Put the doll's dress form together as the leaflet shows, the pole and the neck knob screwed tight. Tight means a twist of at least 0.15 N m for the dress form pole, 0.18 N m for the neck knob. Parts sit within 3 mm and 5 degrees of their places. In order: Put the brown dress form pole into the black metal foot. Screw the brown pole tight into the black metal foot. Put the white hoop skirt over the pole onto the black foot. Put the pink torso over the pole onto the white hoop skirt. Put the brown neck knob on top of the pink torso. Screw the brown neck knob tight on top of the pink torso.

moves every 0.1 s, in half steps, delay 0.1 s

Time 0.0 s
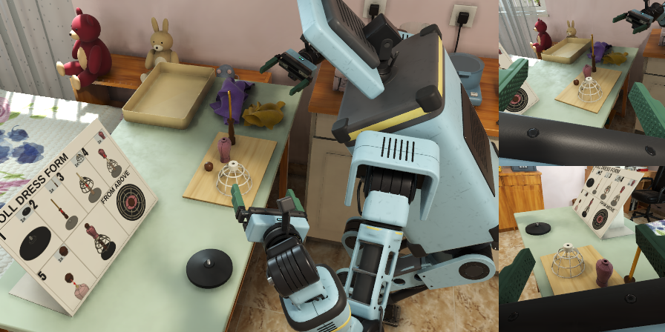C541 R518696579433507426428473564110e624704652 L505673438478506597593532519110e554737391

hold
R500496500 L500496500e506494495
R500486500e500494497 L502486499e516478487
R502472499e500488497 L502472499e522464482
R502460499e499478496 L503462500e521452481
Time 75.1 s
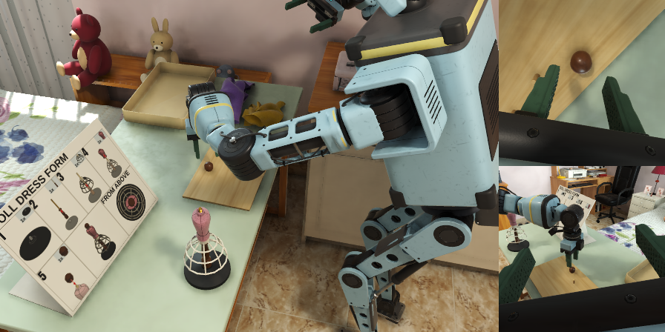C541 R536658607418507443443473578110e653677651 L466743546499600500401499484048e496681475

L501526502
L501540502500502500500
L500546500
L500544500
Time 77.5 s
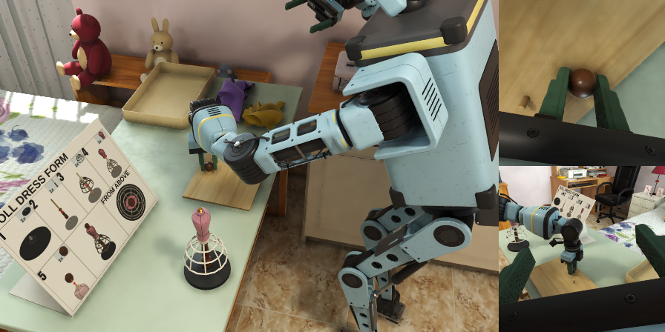C541 R536658607418507443443473578110e653677651 L467756546499600500401499485027e499687478

L500472500
L500464500
L498470501
L500482500
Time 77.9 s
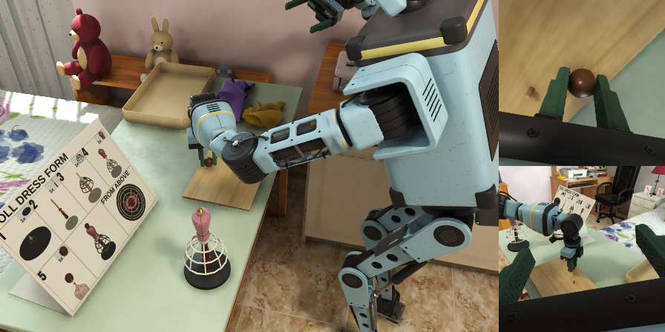C541 R536658607418507443443473578110e653677651 L467750547499600501401499485027e498685476

L500492500
hold
hold
hold
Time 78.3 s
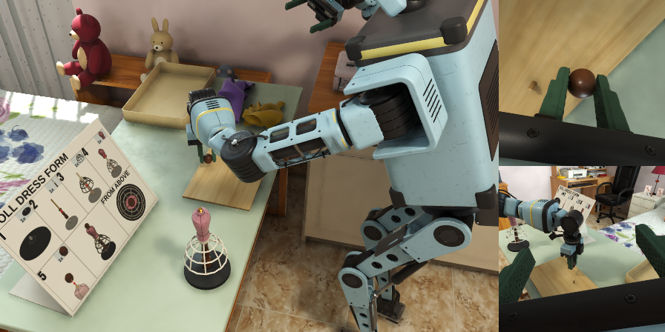C541 R536658607418507443443473578110e653677651 L466748547499600500401499485027e497684476

L501494492500496500500
L501484482500490500500
L501470466500482500500
L502460452499474498500
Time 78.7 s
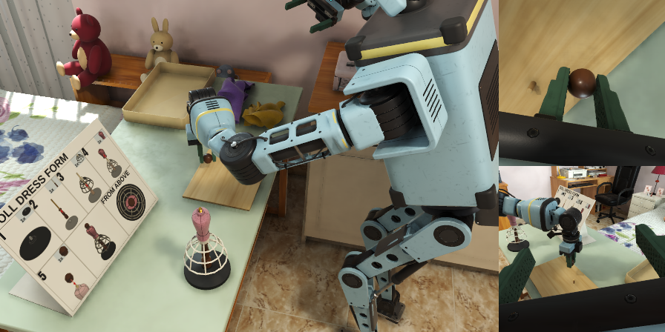C541 R536658607418507443443473578110e653677651 L467745544499600500402499480027e497683474

L503450441500468497500
L503444433502464499500
L503442431500464500500
L503440428499464498500
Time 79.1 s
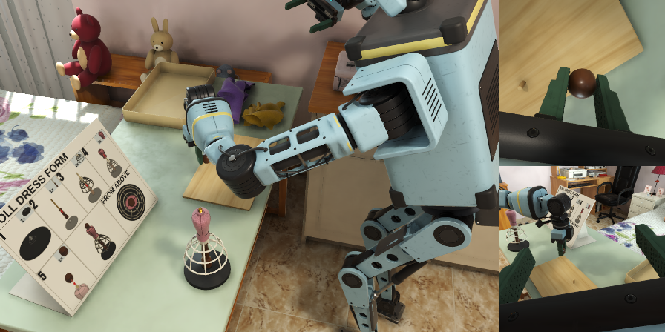C541 R536658607418507443443473578110e653677651 L467734530500600501410500456027e495681460

L503440428499464498500
L503442431499464498500e501470438
L503442431499462498500
L505442429499462498500
